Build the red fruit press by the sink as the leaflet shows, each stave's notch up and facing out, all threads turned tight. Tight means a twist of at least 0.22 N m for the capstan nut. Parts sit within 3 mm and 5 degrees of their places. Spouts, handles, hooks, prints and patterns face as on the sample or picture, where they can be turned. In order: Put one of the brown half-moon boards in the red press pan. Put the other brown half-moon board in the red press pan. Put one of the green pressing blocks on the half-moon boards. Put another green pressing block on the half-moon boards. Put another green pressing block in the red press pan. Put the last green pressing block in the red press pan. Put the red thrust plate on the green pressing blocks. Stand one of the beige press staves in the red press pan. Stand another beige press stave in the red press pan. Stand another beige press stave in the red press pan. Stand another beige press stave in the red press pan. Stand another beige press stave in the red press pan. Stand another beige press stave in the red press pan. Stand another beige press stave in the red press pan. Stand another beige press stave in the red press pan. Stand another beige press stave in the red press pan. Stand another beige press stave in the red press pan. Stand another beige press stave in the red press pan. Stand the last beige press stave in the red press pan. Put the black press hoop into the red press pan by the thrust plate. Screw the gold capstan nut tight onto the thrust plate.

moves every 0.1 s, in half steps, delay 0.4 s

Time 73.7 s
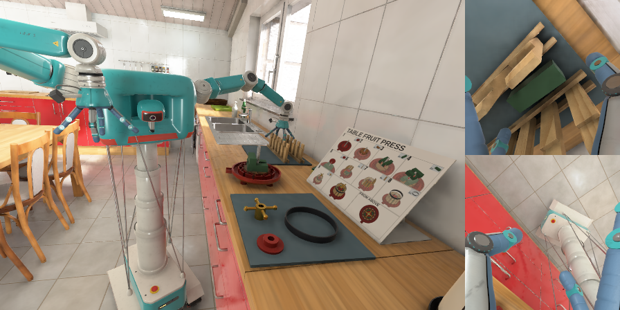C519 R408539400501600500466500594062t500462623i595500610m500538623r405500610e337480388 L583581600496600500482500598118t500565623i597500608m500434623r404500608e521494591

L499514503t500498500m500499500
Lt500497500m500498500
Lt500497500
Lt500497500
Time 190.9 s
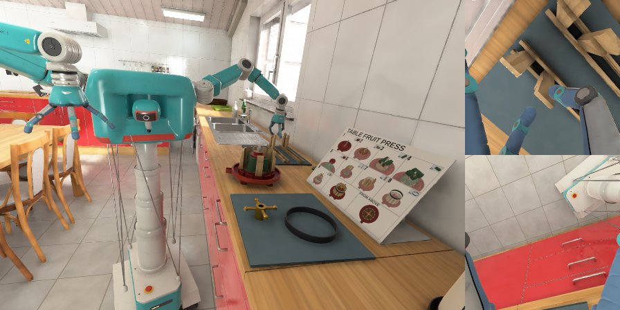C519 R390539402500600500581500559126t500405608i595500609m500595609r407500610e318477401 L573570591498599514599500516022t500517624i596500609m500482623r404500609e512479589

L501500502t500494499m500506499
Lt500498499m500503499
Lt500493495i499500501m500512493r501500501
Lt500487491i496500503m500521486r504500503
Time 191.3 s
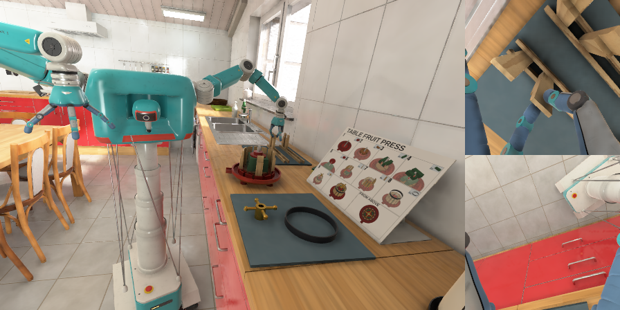C519 R390539402500600500581500559126t500405608i595500609m500595609r407500610e318477401 L573574591497599514599500517009t500510624i596500609m500488624r404500609e514480588

L498494501t500483488i494500505m500525482r506500505
L498474501m500524483
L498448501i495500504r505500504
L498426501t500484490i495500504r505500504
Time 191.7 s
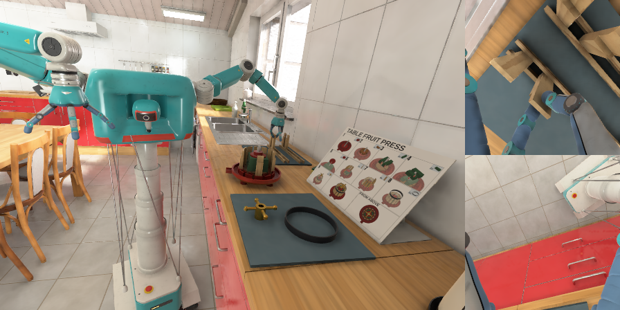C519 R390539402500600500581500559126t500405608i595500609m500595609r407500610e318477401 L573574591497599514599500517004t500508624i596500609m500490624r404500609e514480588

L498412501i494500504r506500504e468480516
L497410492500498500500e468482516
L493414481500494500500
L481432447500490500500i496500502r504500502
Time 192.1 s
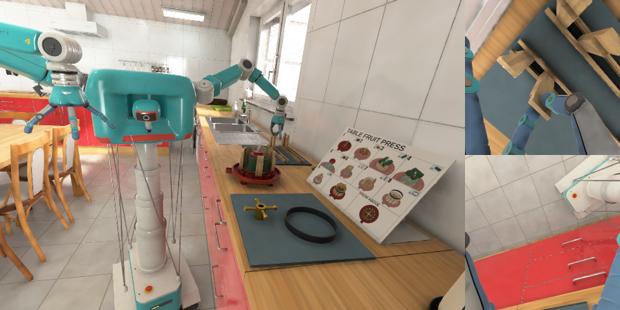C519 R390539402500600500581500559126t500405608i595500609m500595609r407500610e318477401 L573569591498599514599500516002t500507622i590500614m500491623r410500614e512478589

L467454416500484500500i495500503r505500503
L458470392500480500500
L455478378498478501500i496500502r504500502
L453482372498476501500e510498488
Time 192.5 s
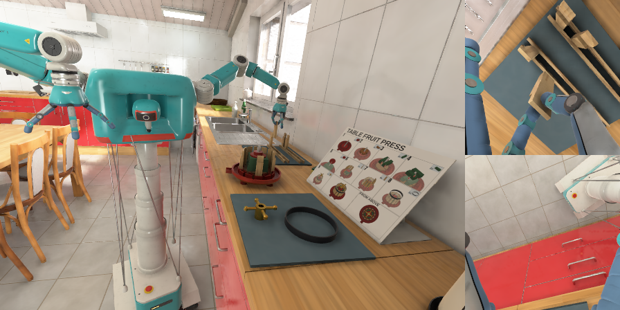C519 R390539402500600500581500559126t500405608i595500609m500595609r407500610e318477401 L572550589498599514598500518002t500507623i584500618m500491623r416500618e505474592

L453482372500474500500e520504486
L452480375500472500500i498500501r502500501e529508481
L451482373498470501500e540512475
L451482373498470501500e551522470
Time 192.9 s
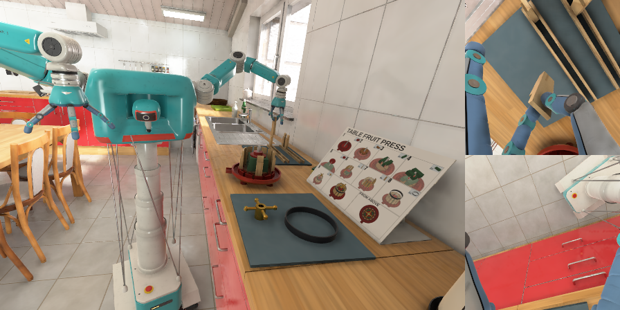C519 R390539402500600500581500559126t500405608i595500609m500595609r407500610e318477401 L564543568496599513595500531002t500507623i580500620m500491623r420500620e503469591

L453482372498470501500e561534463
L454482374500472500500
L452482375500472500500
L452480375498470501500
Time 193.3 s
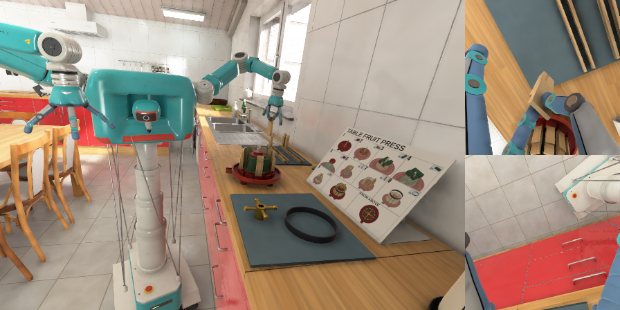C519 R390539402500600500581500559126t500405608i595500609m500595609r407500610e318478401 L553539541493599512587500549002t500507623i577500621m500491623r423500621e509471587

L451482373498470501500
L453482372500472500500e570576383
L451482373500474500500e549548373
L449482374500476500500e528516374
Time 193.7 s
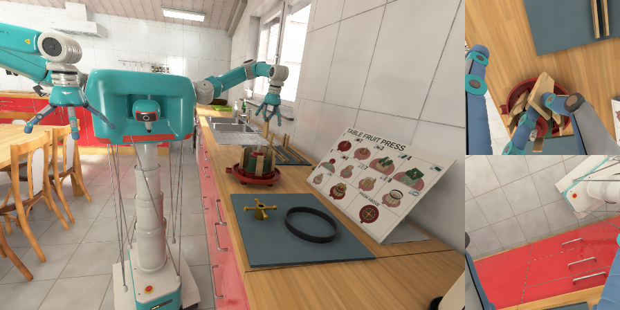C519 R390539402500600500581500559126t500405608i595500609m500595609r407500610e318478401 L542536513491599511575499566002t500507623i577500622m500491623r423500622e524480576

L453486385500478500500e511492385
L463506411497484499500e500482419
L475530439497488499500e498494449
L487552471
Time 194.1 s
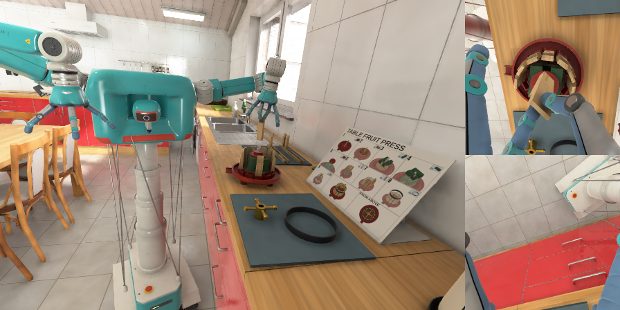C519 R390539402500600500581500559126t500405608i595500609m500595609r407500610e318477401 L532532486489599509560500580002t500507623i577500622m500491623r423500622e538495552

L497562491
L498566501
L499566503
L499566503
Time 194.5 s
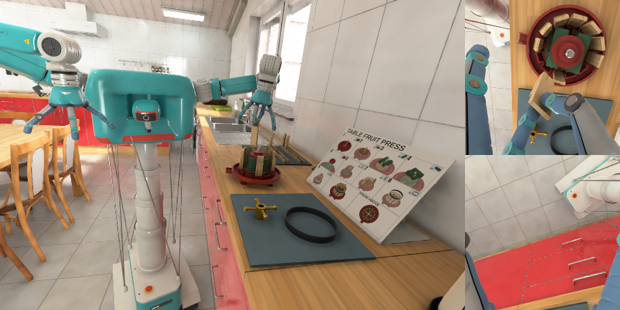C519 R390539401500600500581500559126t500405608i595500609m500595609r407500610e318477401 L524533466488599507550500587002t500507623i577500622m500491623r423500622e539493533

L499564503
L501554502
L499544503
L499524503
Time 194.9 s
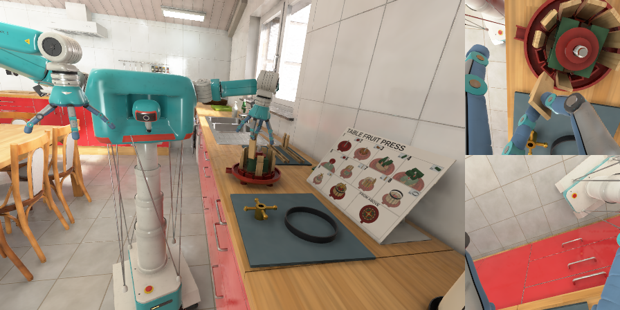C519 R390539402500600500581500559126t500405608i595500609m500595609r407500610e318477401 L523548464488599507549500587002t500507623i577500622m500491623r423500622e540499533

hold
hold
hold
hold
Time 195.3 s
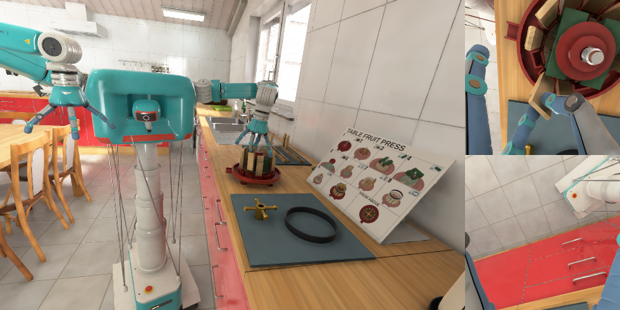C519 R390539401500600500581500559126t500405608i595500609m500595609r407500610e318477401 L523560465488599507549500587002t500507623i577500622m500491623r423500622e541504533

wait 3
L501496504499498503500
L505498507496498506500
L505502507495498504500
L502504506
L499508503
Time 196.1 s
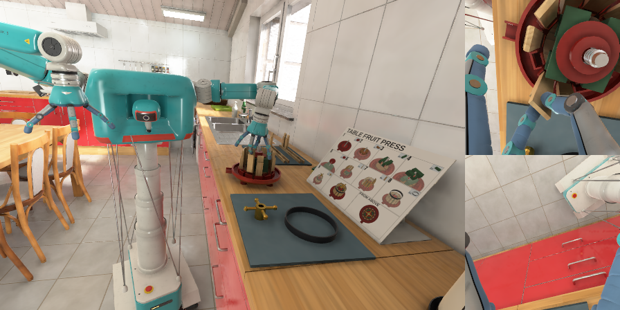C519 R390539401500600500581500559126t500405608i595500609m500595609r407500610e318477401 L523561465488599507549500587002t500507623i577500622m500491623r423500622e541504533

L498510501
L498510501
L499508503
L499508503
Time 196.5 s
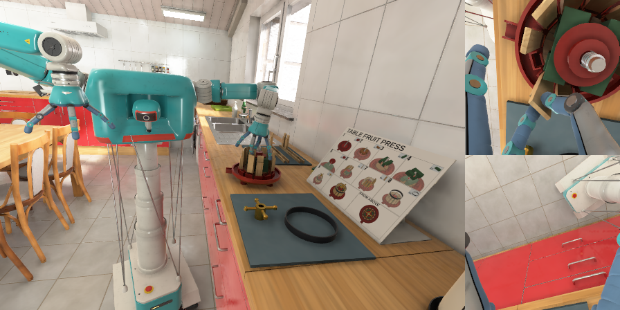C519 R390539402500600500581500559126t500405608i595500609m500595609r407500610e318477401 L524562466485599504548504588002t500507623i577500622m500491623r423500622e541504535

L499510503
L500510500
L500508500
L499508503
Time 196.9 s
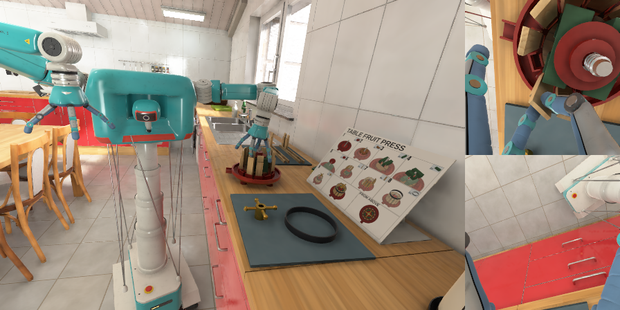C519 R390539401500600500581500559126t500405608i595500609m500595609r407500610e318477401 L524565466485599504548503588002t500507623i577500622m500491623r423500622e541505535

L499506503
hold
hold
Lt500486492i499500500m500522485
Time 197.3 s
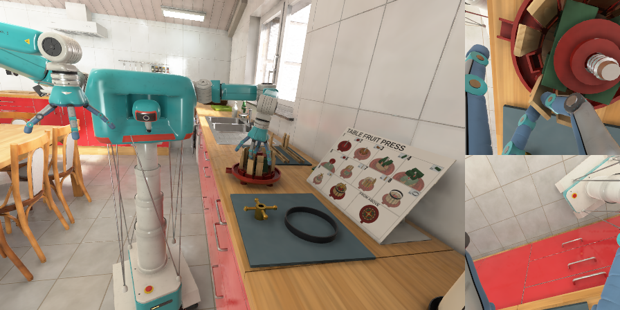C519 R390539401500600500581500559126t500405608i595500609m500595609r407500610e318477401 L524567465485599504548504588002t500507623i577500622m500491623r423500622e541506535

L499494503t500494496m500511494
Lt500501500i501500500m500499500
Lt500502500i501500500m500498500
L500496500t500502500m500497500
L500490500t500503499m500497499
